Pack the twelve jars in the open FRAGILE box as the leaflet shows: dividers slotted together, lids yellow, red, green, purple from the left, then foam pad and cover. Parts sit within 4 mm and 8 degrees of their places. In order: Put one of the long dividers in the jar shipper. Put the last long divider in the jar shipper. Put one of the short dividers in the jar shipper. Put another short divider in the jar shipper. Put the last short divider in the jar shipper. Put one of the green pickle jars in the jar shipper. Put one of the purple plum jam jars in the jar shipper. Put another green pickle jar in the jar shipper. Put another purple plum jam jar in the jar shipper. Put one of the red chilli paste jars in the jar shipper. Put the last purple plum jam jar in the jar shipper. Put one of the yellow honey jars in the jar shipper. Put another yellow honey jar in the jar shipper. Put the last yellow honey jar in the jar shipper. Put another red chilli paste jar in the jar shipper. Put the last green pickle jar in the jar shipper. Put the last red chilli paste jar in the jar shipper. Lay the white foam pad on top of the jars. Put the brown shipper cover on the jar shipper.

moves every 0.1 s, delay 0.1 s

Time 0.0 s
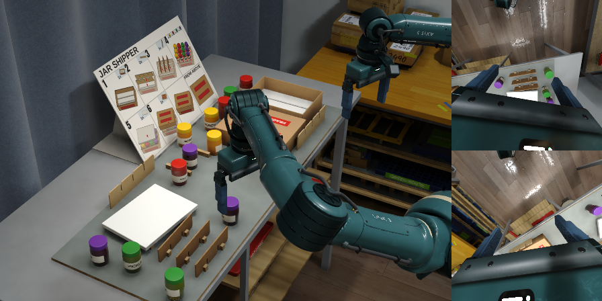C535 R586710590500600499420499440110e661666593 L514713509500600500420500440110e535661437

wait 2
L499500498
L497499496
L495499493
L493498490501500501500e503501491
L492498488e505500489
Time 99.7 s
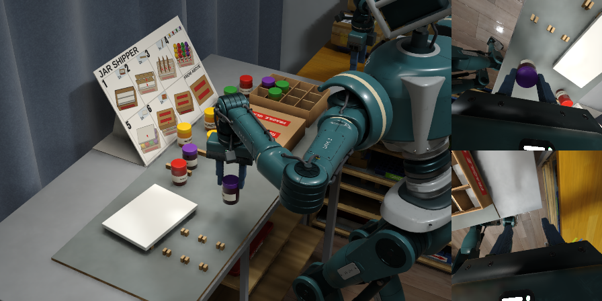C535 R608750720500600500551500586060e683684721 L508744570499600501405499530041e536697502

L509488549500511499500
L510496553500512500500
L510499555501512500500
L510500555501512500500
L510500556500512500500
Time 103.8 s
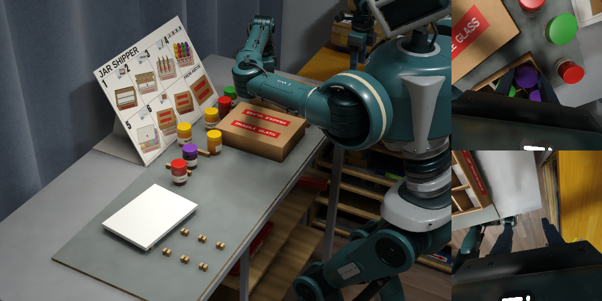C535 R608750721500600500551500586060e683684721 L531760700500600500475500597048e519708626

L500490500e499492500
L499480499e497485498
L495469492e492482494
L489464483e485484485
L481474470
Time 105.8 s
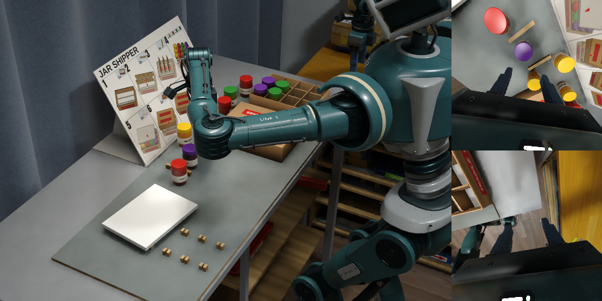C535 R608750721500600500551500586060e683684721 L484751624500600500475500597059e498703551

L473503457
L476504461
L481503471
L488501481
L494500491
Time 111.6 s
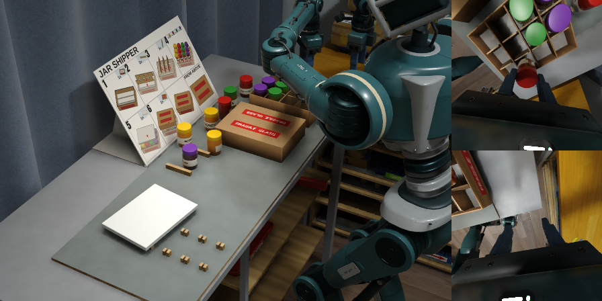C535 R608750721500600500551500586060e683684721 L566747710500600500475500597041e538698640

L499504500
L499509499
L499514499
L499516500
L500519500
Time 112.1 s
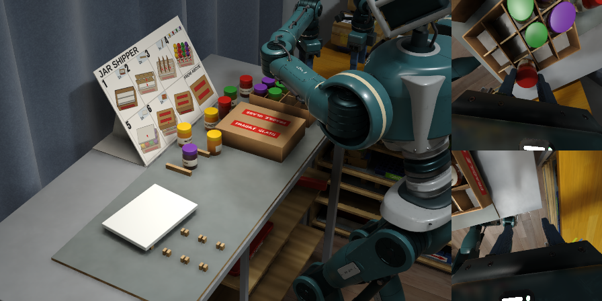C535 R608750721500600500551500586060e683684721 L566752709500600500475500597041e538702640

L500520500
L500517500
L500512500500500500510
L500506500500500500507
L500502500
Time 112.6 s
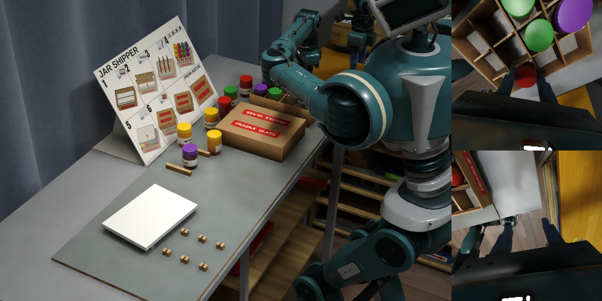C535 R608750721500600500551500586060e683684721 L566760709500600500475500597048e538706639

hold
L500498500
L500490500
L499480499
L494469493500499500500
L486464485e478480489
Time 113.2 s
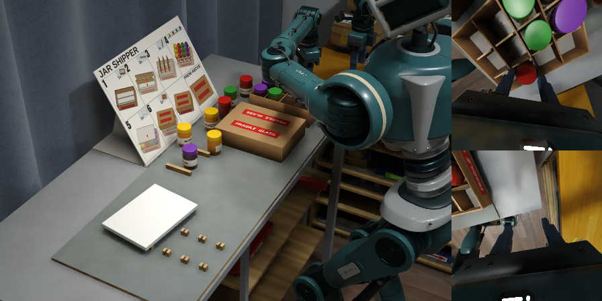C535 R608750721500600500551500586060e683684721 L565754709500600500475500597048e536702639

L475474474500498500500e466486479
L467488465500497500503e458497471
L463498461500497500500e456504465
L463502460499497500500e460504462
L464504460499497500500e465503461
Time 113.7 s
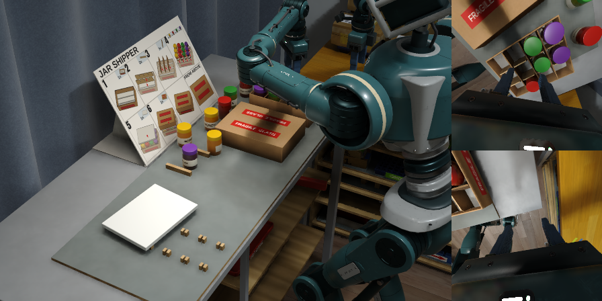C535 R608750721500600500551500586060e683684721 L550745692499600501471499596051e515700623

L463504460499497500500
L462504460499497500500
L462504460500497500500
L463504460500497500503
L463504460499497500500
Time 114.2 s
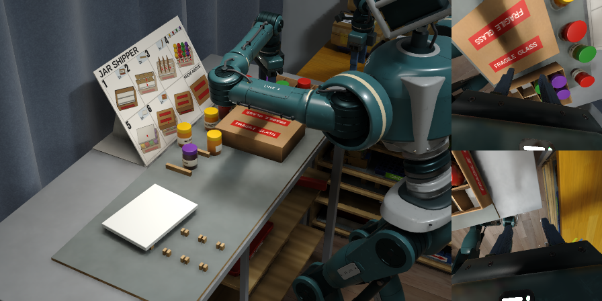C535 R608750721500600500551500586060e683684721 L530747671499600501465499594052e501702599

L463504461499497500500
L463503461499497500500e489500454
L463503460500497500500e492498452
L464503460500497500500e495498452
L463504460499497500503
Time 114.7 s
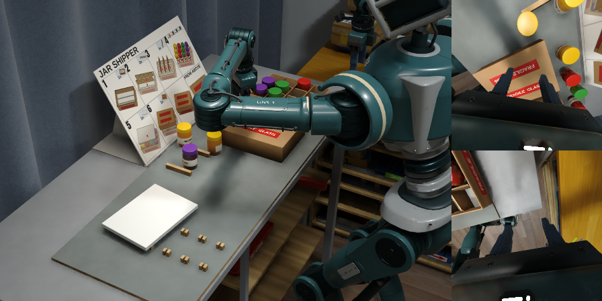C535 R608750721500600500551500586060e683684721 L510749649500600501460499592054e495702573

L463503461499497500500
L463503460500497500500
L463504460500497500500
L463503460499497500500
L464503461499497500503e508495469
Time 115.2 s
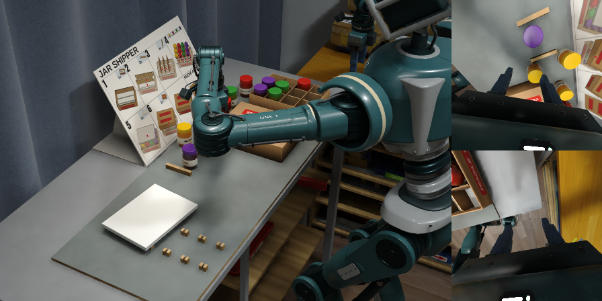C535 R608750721500600500551500586060e683685721 L490751627500600501455500589057e498703551

L465503463500497501500
L468503466
L476503474500498500500
L484501484
L493500492
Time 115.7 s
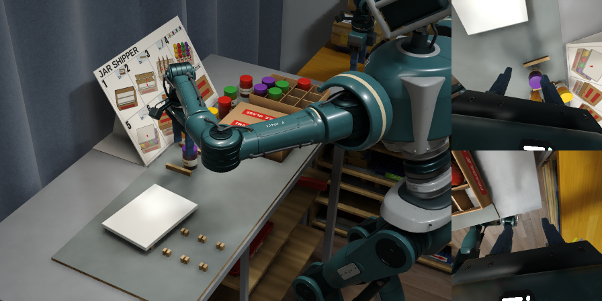C535 R608750721500600500551500586060e683684721 L474752610500600501451500587060e502702539

L498500497
hold
hold
B501498500
B504491500
B509483500
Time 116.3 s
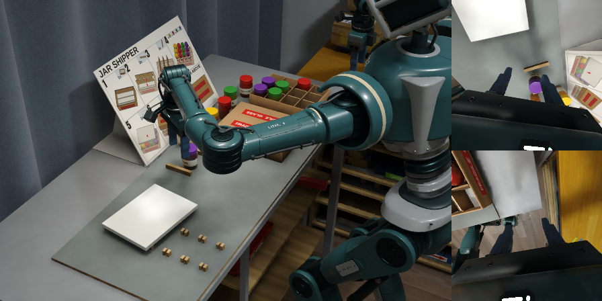C535 R609750721500600500551500586060e683684722 L474752609500600501451500587060e502702540

B513476500
B514474501
B512477501
B508484500
hold
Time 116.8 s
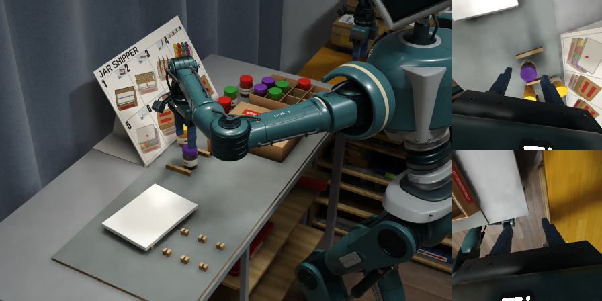C535 R613750734500600500550500586060e688684735 L478752622500600500451500587060e507702553

hold
L499500499500500500500
hold
hold
hold
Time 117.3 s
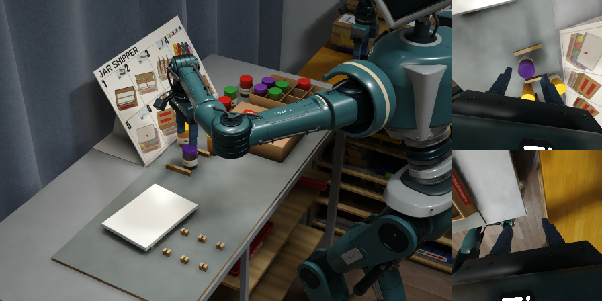C535 R613750735500600500551500586060e688684735 L478752623500600500451500587060e507702553

hold
L502508501
L503516503
L503521502
L502521501
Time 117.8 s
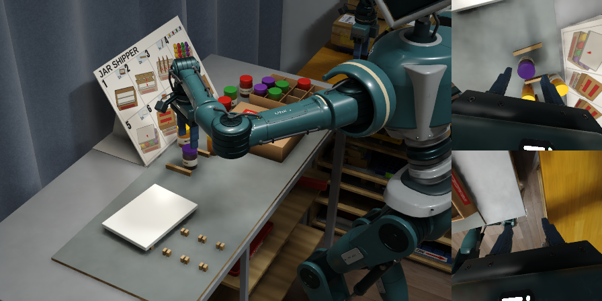C535 R613750735500600500551500586060e688684735 L479757624500600500451500587060e507703554

L501519500
L501514500
L500508500
hold
L500500500
